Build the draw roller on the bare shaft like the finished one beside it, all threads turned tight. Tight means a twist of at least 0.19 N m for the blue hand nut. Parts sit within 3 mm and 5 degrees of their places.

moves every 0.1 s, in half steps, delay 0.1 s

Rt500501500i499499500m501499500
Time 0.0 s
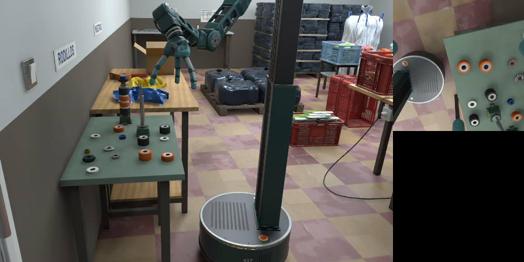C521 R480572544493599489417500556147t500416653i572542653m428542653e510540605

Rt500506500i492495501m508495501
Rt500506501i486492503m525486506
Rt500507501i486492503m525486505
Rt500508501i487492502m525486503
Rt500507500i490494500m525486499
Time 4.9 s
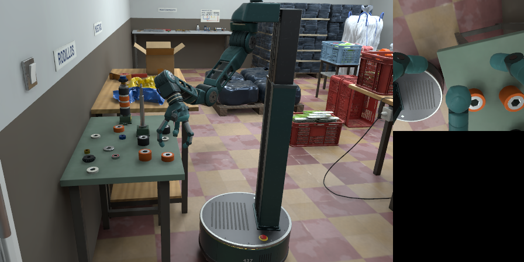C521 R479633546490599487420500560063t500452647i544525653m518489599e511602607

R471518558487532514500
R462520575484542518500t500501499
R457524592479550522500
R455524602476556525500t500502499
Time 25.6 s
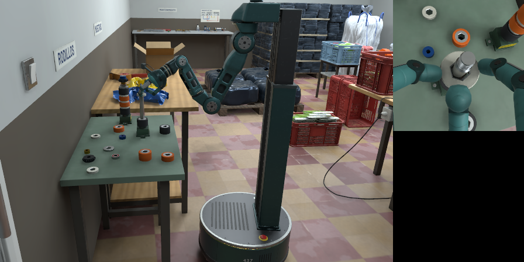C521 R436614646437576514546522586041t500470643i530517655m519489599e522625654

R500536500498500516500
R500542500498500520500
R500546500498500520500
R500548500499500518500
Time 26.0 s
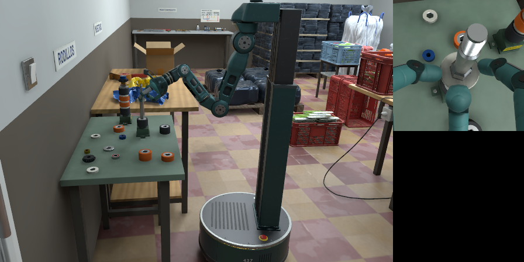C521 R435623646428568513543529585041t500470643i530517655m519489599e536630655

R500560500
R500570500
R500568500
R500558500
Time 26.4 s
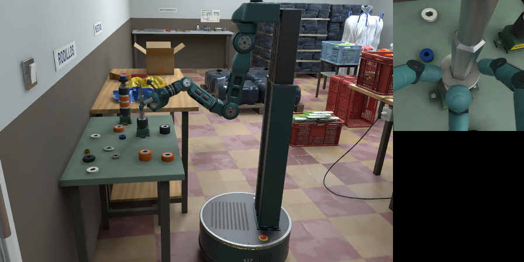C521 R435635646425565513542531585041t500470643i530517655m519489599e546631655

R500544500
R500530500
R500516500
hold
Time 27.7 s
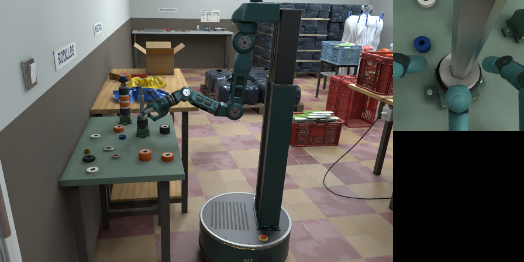C521 R435644646425565514542531585060t500450648i537521655m519489599e549632655

Ri504502498
Rt500502499i505503499
hold
Rt500501499
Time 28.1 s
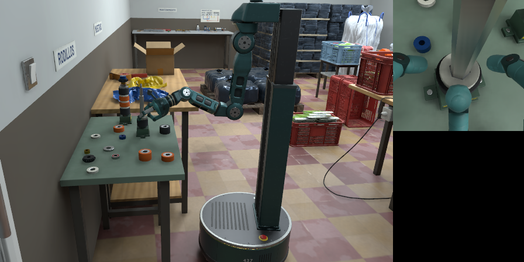C521 R435644646425565514542531585062t500453647i542524652m519489599e549632655

Rt500501499
hold
R503498501
R514490503
R529480503
R545470504
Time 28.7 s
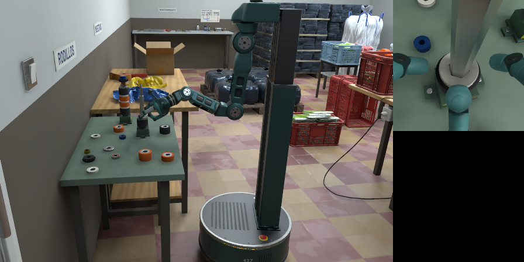C521 R437642647425565513542531585062t500454646i543525652m519489599e551632655

R554468499
R552480469501496497500
R546496435502492495500
R542506415503490492500
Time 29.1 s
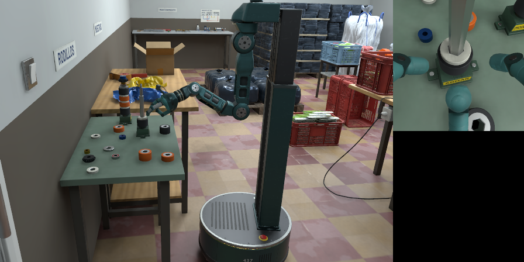C521 R448637643425565512541530586062t500454646i543525652m519489599e559632656

R541510408503488492500
R539514409501486493500
R539516407499486492500
R539516407499486492500
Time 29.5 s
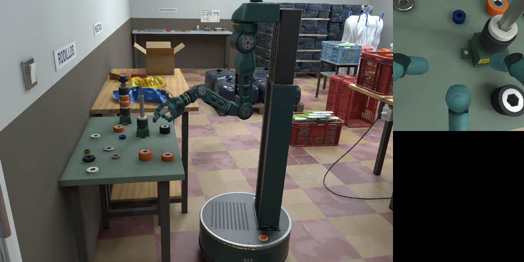C521 R458640623428569507534526590062t500454646i543525652m519489599e560632658

R538516405498488494500
R539516407496488495500
R540516407497488497500
R541514408497490499500
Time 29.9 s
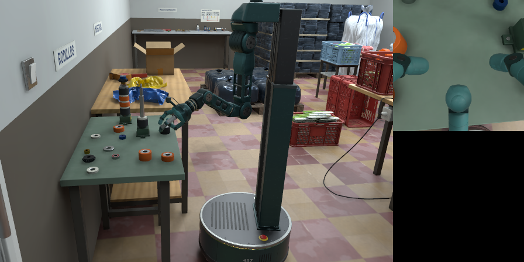C521 R466643603431572500527526592062t500454646i543525652m519489599e558632658

R541514408499490498500
R540514415500492500500
R535512424498494501500
R529510440496494502500
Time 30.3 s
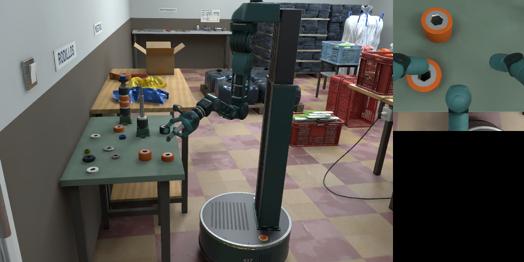C521 R475646583431572496522527594062t500454646i543525652m519489599e554632653

R519506459
R511502480
hold
hold
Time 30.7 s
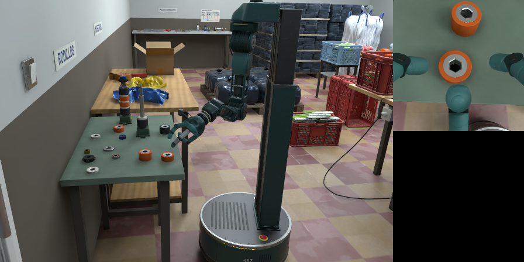C521 R479647576430571493520528594062t500454646i543525652m519489599e553632651

hold
R493514499
R484530498
R479542496
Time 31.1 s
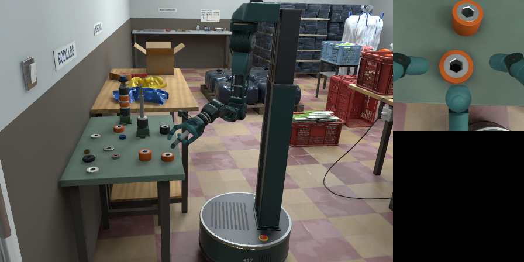C521 R477651576430571493520528594062t500454646i543525652m519489599e553632651

R479548496
R485546496
R493538499
R498532501
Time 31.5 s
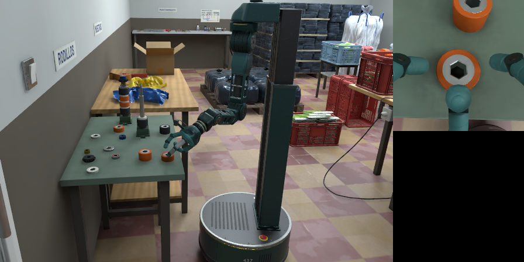C521 R474660575430572493520528594062t500454646i543525652m519489599e552632651

R501528502
R500516500
R500504500497498499500
hold
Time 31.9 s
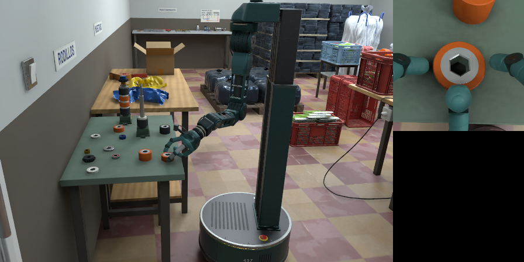C521 R474664575431572492519529594062t500454646i543525652m519489599e552632652

R500500500500500500500
hold
hold
Rt500505499i493496500
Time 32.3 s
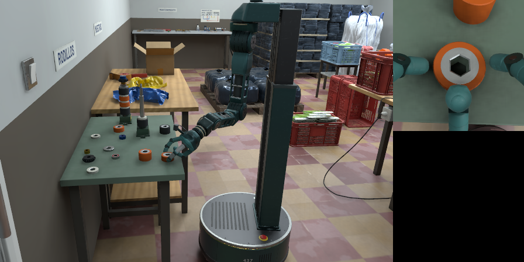C521 R474664575431572492519529594061t500454646i543525652m519489599e552632651

Rt500510499i495497501
hold
Rt500507499i496497501
Rt500504499i495497501
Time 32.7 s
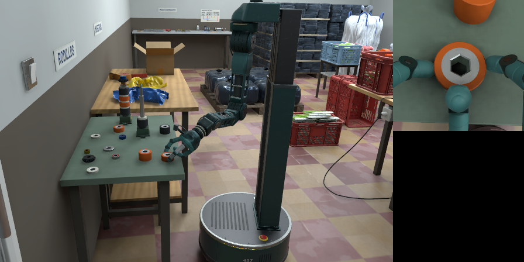C521 R474664575431572492519529594052t500463645i538522653m519489599e552632651

Rt500504499i495497501
Ri494497500
Rt500503499i493496500
hold
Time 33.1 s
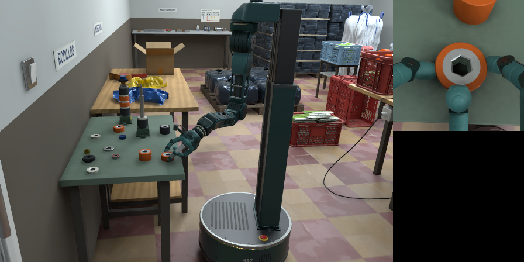C521 R474664575431572492519529594049t500464644i536521655m519489599e552632651

hold
R500488500t500502499
R500476500
R500462500
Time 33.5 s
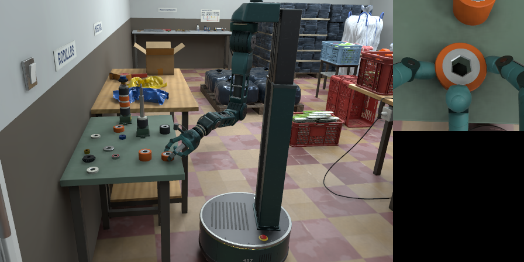C521 R474661575431572492519528594049t500464644i536521655m519489599e552632651

R500456500
R500460500
R500468500
R500482500
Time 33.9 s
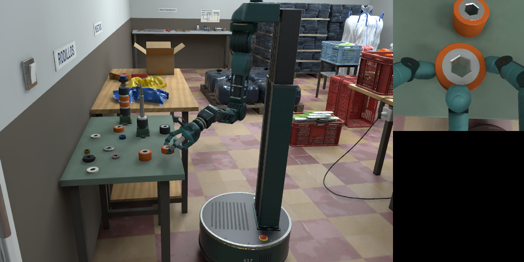C521 R474653575431572492519529594049t500464644i536521655m519489599e552632650

hold
hold
B500500501
B500500506
B500500512
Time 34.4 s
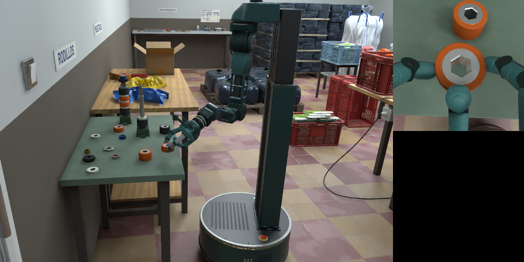C521 R474652575431572492519529594049t500464644i536521655m519489599e552632650

B500500519
B500500525
B500500532
B500500537
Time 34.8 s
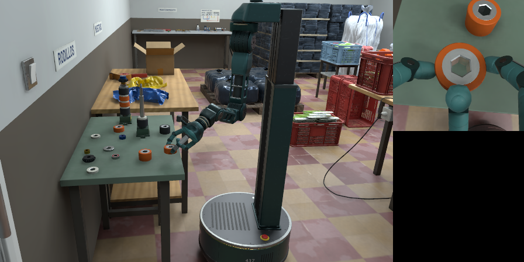C521 R479653568431572488513529595049t500464644i536521655m519489599e552632648

B500500542
R502500499 B500500548
B500500554
B500500558
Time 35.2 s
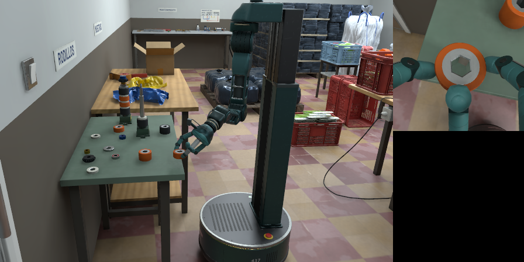C521 R492653556434572479500529596049t500464644i536521655m519489599e553632645

B500500562
R500498500 B500500566
B500500571
R502498499 B500500574
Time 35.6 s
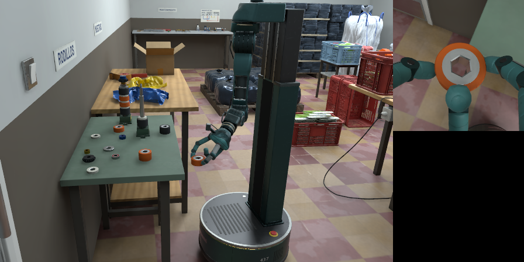C521 R512652542439572467482529594049t500464644i536521655m519489599e555632641

B500500578
B500500580
R500500500 B500500582
B500500583
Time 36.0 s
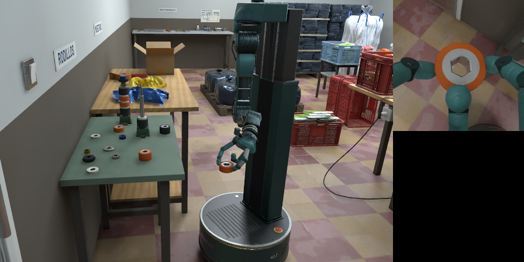C521 R544652530450572452458529586049t500464644i536521655m519489599e559632637

B500500585
B500500586
B500500586
B500500586
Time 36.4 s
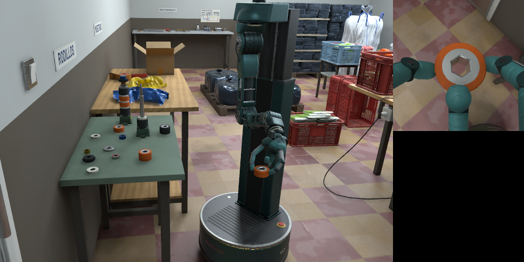C521 R577653526464572440437529572049t500464644i536521655m519489599e564632633

B500500585
B500500584
B500500582
B500500580
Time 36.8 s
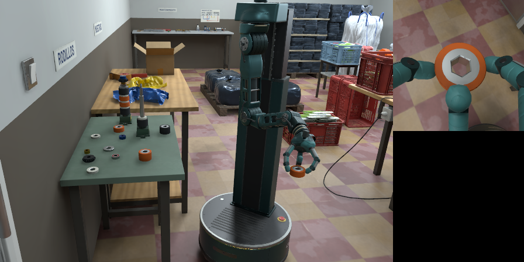C521 R609653531480572433421529554049t500464644i536521655m519489599e570632631

B500500577
B500500574
B500500571
B500500567
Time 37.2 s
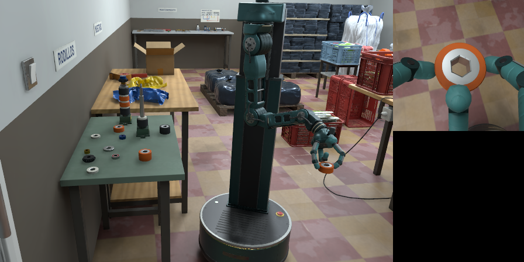C521 R633653540494572431412529538049t500464644i536521655m519489599e575632630

B500500563
B500500558
B500500553
B500500547
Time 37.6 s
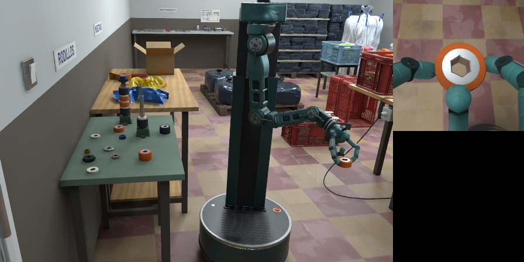C521 R653653553507572431406529520049t500464644i536521655m519489599e579632631

B500500542
R497500499 B500500537
B500500531
B500500524
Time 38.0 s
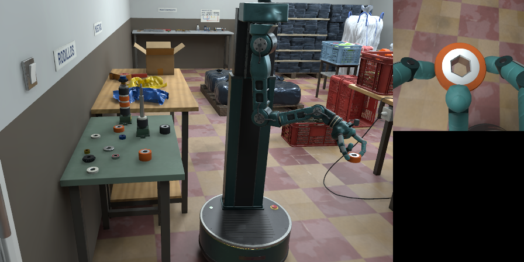C521 R665653563515572432405529509049t500464644i536521655m519489599e582632632

R500498500 B500500518
R499498498 B500500512
B500500506
B504500497
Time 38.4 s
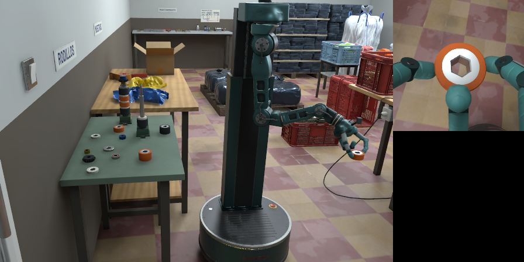C521 R669653567519572433404529504049t500464644i536521655m519489599e582632632

B512500486
B523499472
R498502494 B534499459
B544498449
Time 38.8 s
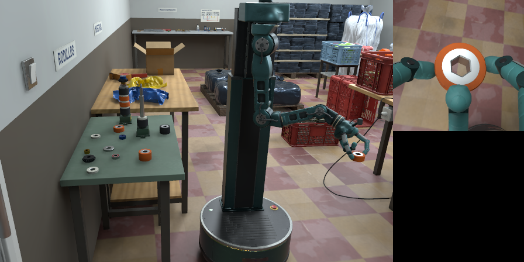C521 R663652552514571431405529511049t500464644i536520655m519489599e581632622

R498502494 B552497439
B557496432
B562496428
B564496426
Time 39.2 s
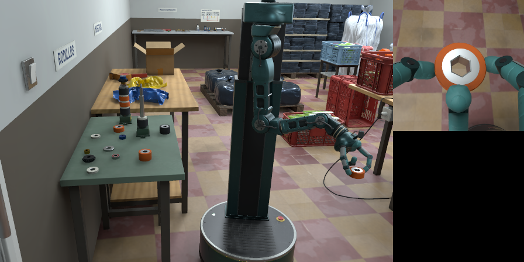C521 R645653517502572430408528527049t500464644i536520655m519489599e575632597

B565495425
B563495426
B559496432
B553497440
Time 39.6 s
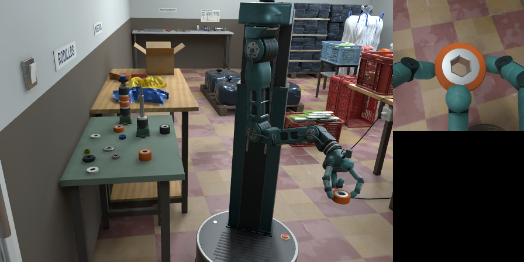C521 R611653477486572432417528547049t500464644i536521655m519489599e562632571

B546497447
B538498456
B528498468
B517499481
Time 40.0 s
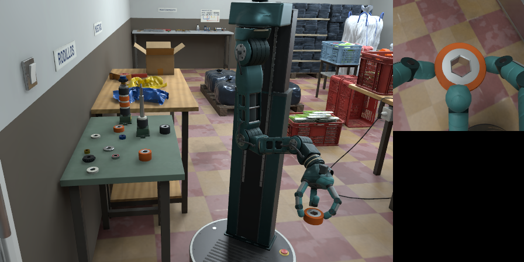C521 R582653453475572435426529560049t500464644i536521655m519489599e552632557

R504496505
hold
B500499498
B502499495
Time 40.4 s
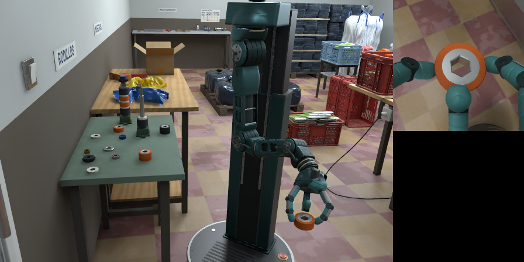C521 R581652452474572435426529561049t500464644i536521655m519489599e551632555

B504499494
B505499494
R500500500 B506499494
B506499493
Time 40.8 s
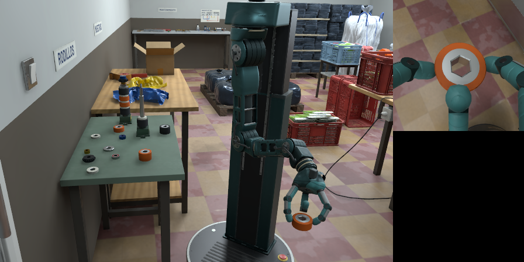C521 R578652450473572436427529562049t500464644i536521655m519489599e549632554

B506499493
B507499492
B508499491
B509499491
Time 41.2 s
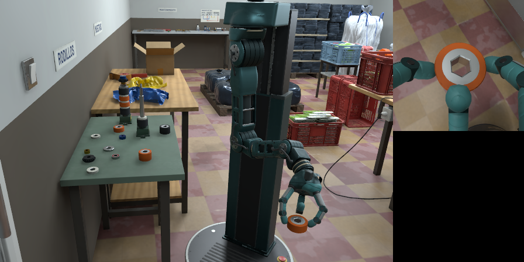C521 R572652447471572436429529564049t500464644i536521655m519489599e547632551

B509499491
B510499490
B510499489
B510499490
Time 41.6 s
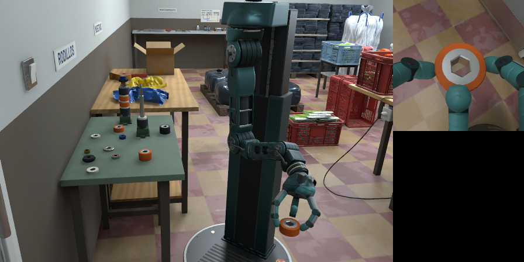C521 R566652443469572437431529566049t500464644i536521655m519489599e544632548

B510499489
B511499488
B511499488
B511499489
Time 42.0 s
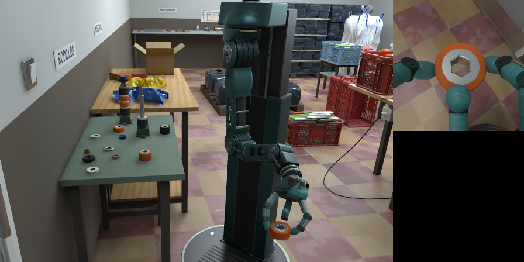C521 R559652439467572439434529569049t500464644i536521655m519489599e540632545

B510499489
B510499489
B510499489
B510499490
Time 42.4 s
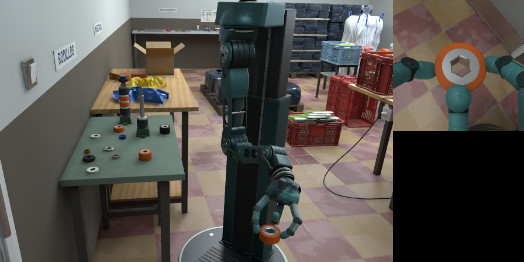C521 R551652435465572440436529571049t500464644i536521655m519489599e536632542

B509499491
B509499491
B508499491
B508499492
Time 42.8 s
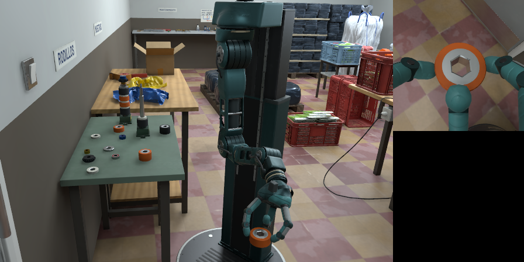C521 R543652432463572441439529574049t500464644i536521655m519489599e533632539

B507499493
B506499493
B505499494
B505499494
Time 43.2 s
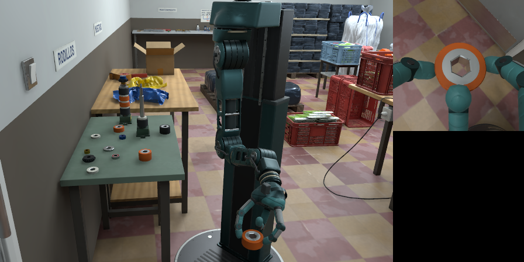C521 R539653430462572442440529575049t500464644i536521655m519489599e531632537

B504499495
B503499496
hold
hold
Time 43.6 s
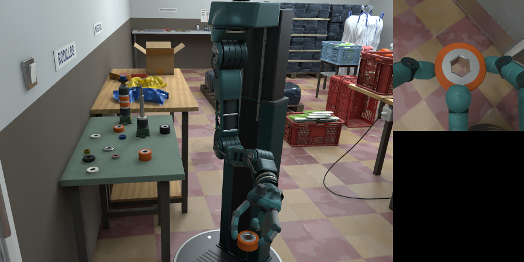C521 R537653429461572442441529575049t500464644i536521655m519489599e530632536

hold
hold
hold
B500500500
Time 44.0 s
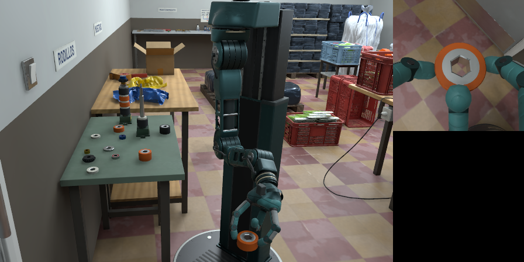C521 R537652429461572442441529575049t500464644i536521655m519489599e530632536

hold
hold
hold
hold
hold
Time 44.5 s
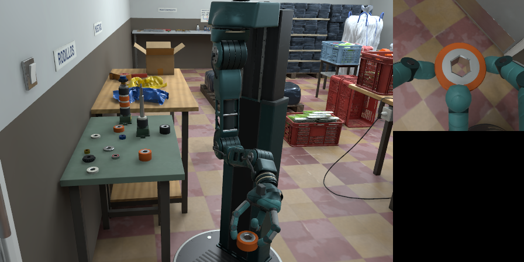C521 R537652429461572442441529575049t500464644i536521655m519489599e530632536

hold
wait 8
R500482500
R496462502
R487448510500504500500
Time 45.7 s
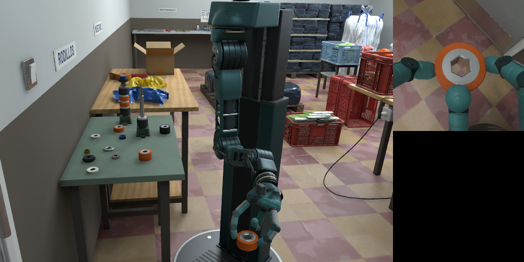C521 R537650429461572442441529575049t500464644i536521655m519489599e530632536

R468446522502508499500
R437466540503516501500
R408490559503524501500
R397500570504528500500
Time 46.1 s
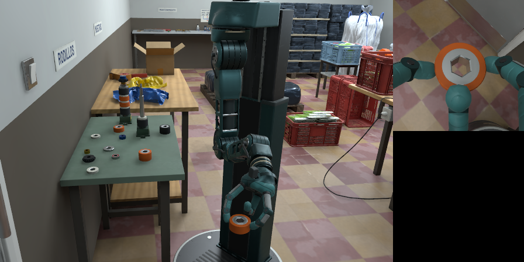C521 R524642437455573448450527582049t500464644i536520655m519489599e528632540

R399498574505530502500
R400498577505532502500
R402498577504534500500
R403496578504534500500
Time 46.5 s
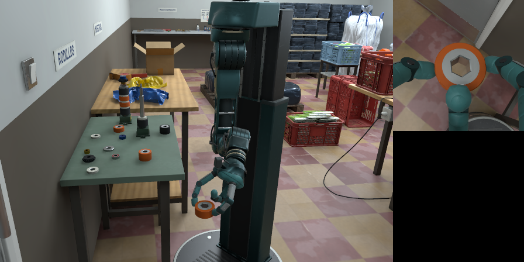C521 R504641452446574460467525591049t500464644i536521655m519489599e528631551

R404494580504536500500
R404496585506538499500
R405496584506540499500
R407494583506542499500
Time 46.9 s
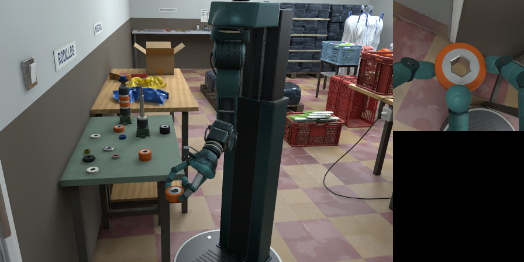C521 R483641470439576479493521597049t500464644i536521655m519489599e532631556

R410494584506542499500
R411494588504544500500
R413492592504544498500
R417490596504544498500
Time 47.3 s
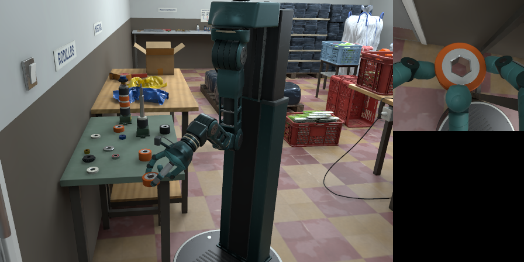C521 R464639489437577501524518595049t500464644i536521655m519489599e535631553

R421488599504542500500
R424484602503542501500
R429482604501542502500
R437478607501540502500
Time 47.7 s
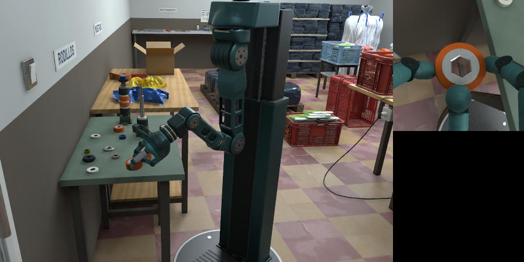C521 R447637511441578521552516584049t500464644i536521655m519489599e533632546

R442474609501538502500
R450470613502538504500
R456466615500538504500
R463460616501534506500
